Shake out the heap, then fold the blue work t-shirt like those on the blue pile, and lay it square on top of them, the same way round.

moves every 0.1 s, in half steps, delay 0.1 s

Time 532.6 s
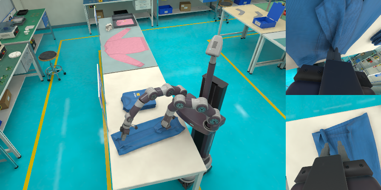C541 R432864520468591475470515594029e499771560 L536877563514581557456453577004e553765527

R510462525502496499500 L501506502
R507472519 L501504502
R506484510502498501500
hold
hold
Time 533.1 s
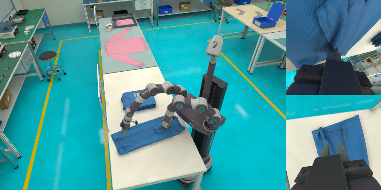C541 R433857525469592475468514594029e501763564 L536878564514581557456453577004e552766527

hold
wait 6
L501498502500498500513
R504494501 L501492504500498500524
R509478513505498497500 L499476504498500499500
R513458526509496496500 L499458502494502500500
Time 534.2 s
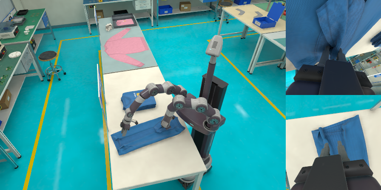C541 R433857525469592476468514594029e502763564 L536878564514581557455454576028e552766528

R521436537512494495500 L501442498488504499500
R528424543513494491500 L502430492486504498507
R533426538513496491500 L506426479482506499500
R536434528511498491500 L512426464478506498504
R539438523511498489500 L515426452474508497500
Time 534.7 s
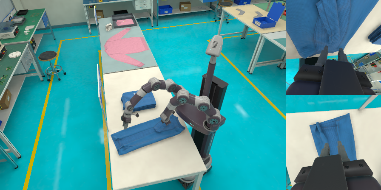C541 R439842534475595483464507593029e507751568 L535863562516586548457462582035e560752529

R540438521511500489500 L515426446474508495504
R542440520511500489500 L516426442474508495500
R543442518509500488500 L519428439476506498500
R539452515507500489500 L517438445478506498500
R530466510506500493500 L515452454482504497500
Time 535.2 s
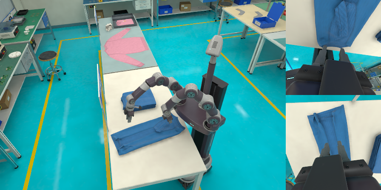C541 R449826540484598492464502593029e515741571 L539843549520594527462482591043e572737526

R517482505 L507474473
L503492490497502497503
R502496501501500498500
hold
hold
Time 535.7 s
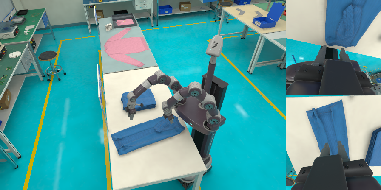C541 R452822542487599495464500593029e517739572 L540837543522596519464490593046e576733524

R504498499 L504498499
hold
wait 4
R504496499
hold
hold
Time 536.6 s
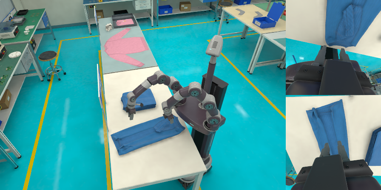C541 R453822542487599495464500593029e517739572 L540837543523596519464490593046e576733524

R502498499
hold
B499499499
B493495492
B481488479
B468481464
B457475453
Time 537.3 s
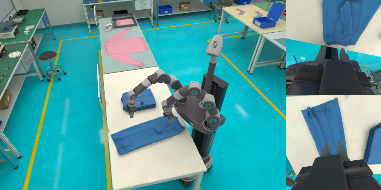C541 R454822551487599496468500595029e519739578 L541838549523595519468489594046e577733529

B452471447
B451471446
B456474451
B465480460
B478487474
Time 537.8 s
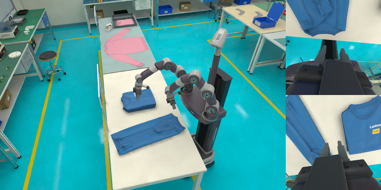C541 R467822607486599497486501599029e535739618 L553837588526596513486490599046e583733559

hold
hold
hold
hold
hold
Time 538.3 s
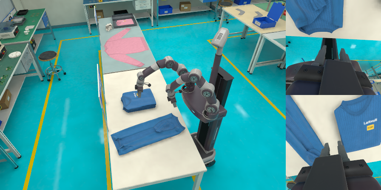C541 R469822613486599498489500599029e540739627 L555837592527595513489490599046e585733566

L507498506499500502500
hold
hold
L501498496
hold
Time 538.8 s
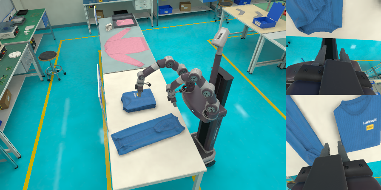C541 R470822614486599498489500599029e540739627 L555837593526596513489490599046e585733566

R504498499500500500503
R511500499500496500500 L505500495499504502500
R521504498500488500504 L506502487501510502500
R535508495502478501500 L509506475501516504500
R546514492502470499503 L511508468501520504500
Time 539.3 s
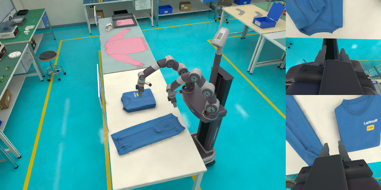C541 R472823614487599497483500599033e541738627 L555838591526596512494489599046e586733566

R552516491502466499500 L512508464500522506500
R554516492502464499500 L512508464500524506503
R554516492502464499500 L512508464500526506500
R552516491502466499504 L512510464500526506500
R552518491503466497500 L512510464500524506500
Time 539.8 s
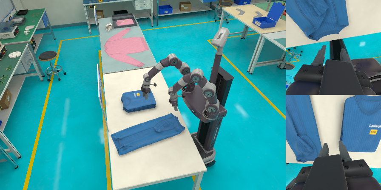C541 R485828612488599496453498588040e548734627 L558840582523597508516488598049e587732563

R554518492503466497500 L512508464500524506500
R554518494502466499500 L512508464500524506500
R554516494502466499504 L511508466500524506503
R554516494503464497500 L511508466500526506500
R554516494503464497500 L511508466500524506500
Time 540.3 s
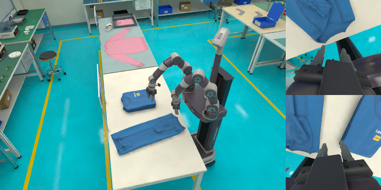C541 R499833610491600495428497569044e554731627 L561843573519598504538489592052e589730559

R552516493502466499500 L512510464500524506500
R552516493502466499504 L512510464500524506500
R554518492502466499500 L511508466500524508500
R554516494502466499500 L511508466500524506503
R554516494502466499500 L511508466500526506500
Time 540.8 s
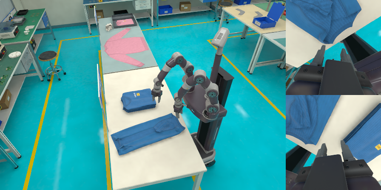C541 R512838608494600496410496542048e559729626 L563846564513599502558491581052e592730556

R552516493502464499505 L511508466498526506500
R552516493502464499500 L511508466498524506500
R553518496503466497500 L511508466500524506500
R554518494503466497500 L511508466500524506500
R552518493502466499504 L511508466500524506503
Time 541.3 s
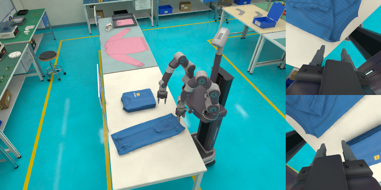C541 R526843607497600497401497511053e563729624 L566848555509600500576493565055e593729552

R552516493502466499500 L511508466500524506500
R553516496503466497500 L511508466500524506500
R551518495503464497500 L510508465500524508500
R551518495502464499503 L510508465500524506500
R547514496501470498500 L510508470498522506500
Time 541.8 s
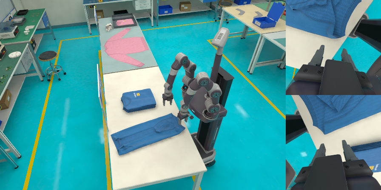C541 R539848605499600500402499478060e566729622 L569851546502600500589498546058e595729548

R536510495501476498500 L508506477499518504500
R523508498501486498500 L506502487499512502500
R511502499500494500500 L502500494
hold
hold
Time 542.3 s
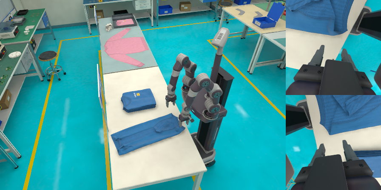C541 R546851604500600500407500464060e568729620 L570852541500600500593500536058e595729545

R499500502
hold
hold
L501500502
hold
hold
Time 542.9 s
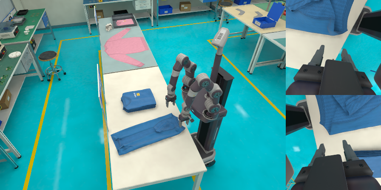C541 R546851604500600500407500464060e568730620 L570852541500600500593500536058e595729545

R502500499 L499500502
R507512498 L492512512
R509528498 L483530522
R511544497 L476546533
R514552495 L472554540
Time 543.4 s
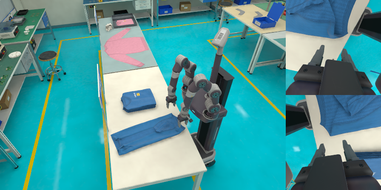C541 R547855604500600500407500464060e566731618 L568856545500600500593500536058e590732546

R516556496 L475558539
R516554496 L479556532
R514550495 L490550522
R511546497 L501544513
R507540498 L509538505
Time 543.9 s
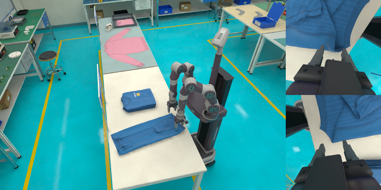C541 R550870602500600500407500464060e557742608 L562871552501600500593499536058e575744552

R506532500 L515532498
R504524499 L520524495e480522497
R504520499 L525520492e483518493
R504518499 L527518491e487518494
R504518501 L528518489e488520492
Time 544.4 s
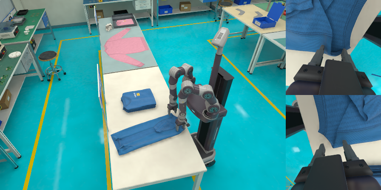C541 R551878602500600500407500464060e552750602 L567879552500600500593500536058e569751552

R504518501 L523518492
R502520501 L520518495
R502518501 L515516498
R501512502 L511512499
R501506502 L506506500
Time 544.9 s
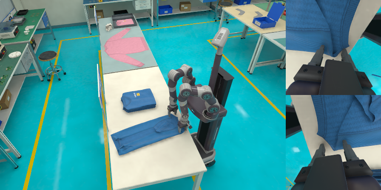C541 R551883602500600500407500464060e549756600 L571884550500600500593500536059e566756550

hold
L504504499
hold
hold
R500502500501500498490 L502504499501500498490
R498502499501500498480 L501504498501500498490
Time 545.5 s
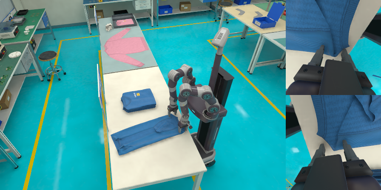C541 R551883602499600499407499464060e549757600 L572884550499600500593501536059e566757550

R498502499 L499502498501498498490
R498502499502500499490 L499502498501498498490
L499502498501500498490
R498502499501500498490 L498502499501500498490
R496502499 L496504499501500498490
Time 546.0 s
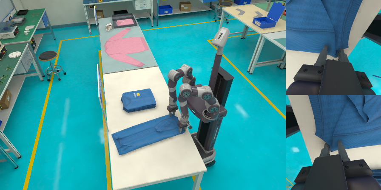C541 R550883601499600500407499464021e549756600 L571884549499600500593501536030e566757550

R498502499501502498490 L496502499501500498490
R496504499500500500500 L496502499500500500490
R496504499500500500494 L496504499500500500490
R496504499500500500494 L496502499500500500490
R496504499 L497502497501500498494
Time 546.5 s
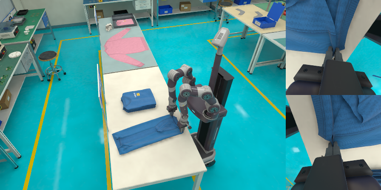C541 R549883601500600500407500464005e549756600 L570884549499600500593501536010e566757549

L499504498501500498495
L498504499
R500504500500500500490
hold
L500504500498500499490
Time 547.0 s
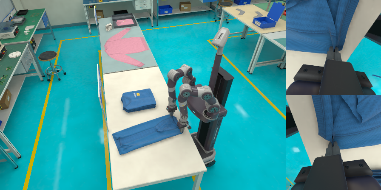C541 R549883601500600500407500464004e548756600 L569884549500600501593500536005e566756549

hold
L500504500500500500500
hold
hold
R498492499 L498492499
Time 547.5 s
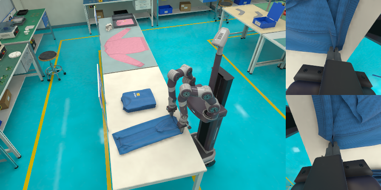C541 R549883601500600500407500464004e548756600 L569884549500600500593500536004e566756549

R494476498 L495474496
R488454497 L487454494
R485436494 L484438491
R478430490 L476428489
R471430486 L468428487
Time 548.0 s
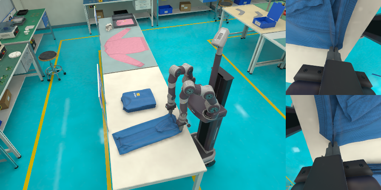C541 R546872600500600500407500464004e552748605 L566873547500600500593500536004e571748548

R463432484 L463430484
R457434482 L459432483
R455434482 L457434482
R457436482 L457434482
R455438482499500502500 L457434482499500502500
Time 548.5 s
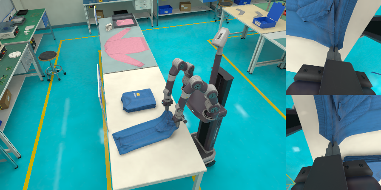C541 R535855595500600500407500464004e559736612 L555855543500600500593500536004e583735546

R454438479497500503500 L455436482499500504500
R452440479496500505500 L451438480496500507500
R451442480498500508500 L452442479496500507500
R449442480497500510500 L452442479496500507500
R448442479497500510500 L449440480495500509500
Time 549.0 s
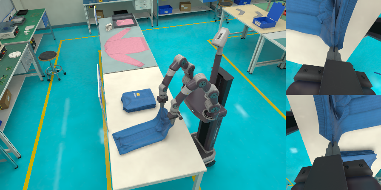C541 R522839590496600498407495464004e562730617 L543839537495600499593505536004e590729544

R448442479497500510500 L449440480495500509500
R448444479495500509500 L449444480497500510500
R453450481496500507500 L453450481498500508500
R463460484498500508500 L462460486498500508500
R478476490 L477474492
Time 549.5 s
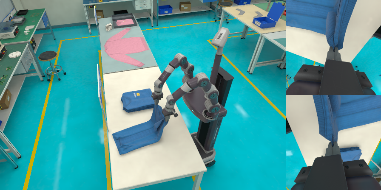C541 R509824585489599495407488464004e563728618 L529825532488599496593512536004e592727544

R493488496
hold
hold
hold
hold
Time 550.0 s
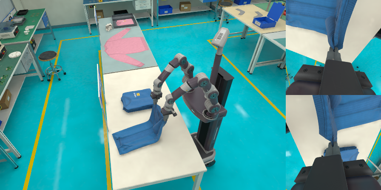C541 R507822584487599495408486464004e563728618 L527823531487599495592514536004e592727543

R501500502
R501502502
R501500502
hold
hold
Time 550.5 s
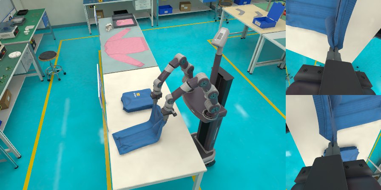C541 R507823584487599495408486464004e563728618 L527823531487599496592514536004e592727543

hold
hold
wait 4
B502500500
B510500500
L501498498 B523501500
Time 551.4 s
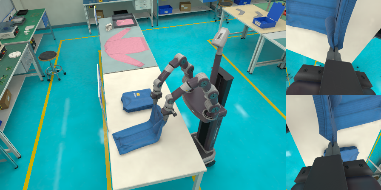C541 R507823584487599495408486464004e562728618 L527823531487599496592514536004e592727543

B536501500
B547502501
B555502501
B560502501
B560502501
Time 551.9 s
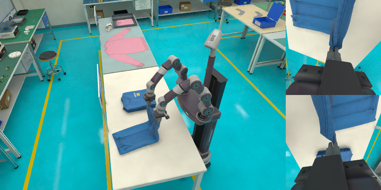C541 R488823576487599495408486464004e544728610 L509823523487599495592514536004e573727535

B557502501
B550502500
B541501500
R507496504 B530501500
B516500500
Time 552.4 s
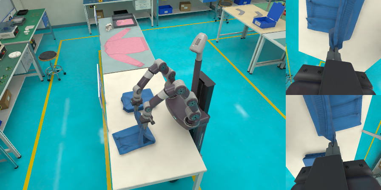C541 R462823564487599495408487464004e519728599 L482823511487599496592514536004e548727524

hold
hold
hold
hold
hold
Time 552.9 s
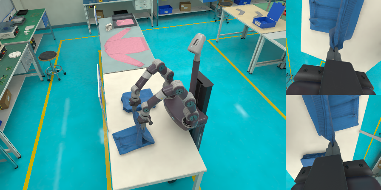C541 R459822564487599495408486464004e515728598 L480823511487599495592514536004e544727523

hold
hold
hold
hold
hold
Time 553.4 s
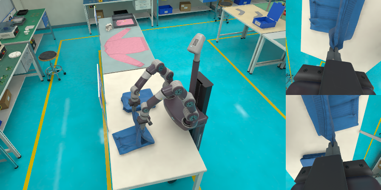C541 R459823563487599495408486464004e515728598 L479823510487599495592514536004e544727523

hold
hold
hold
hold
hold
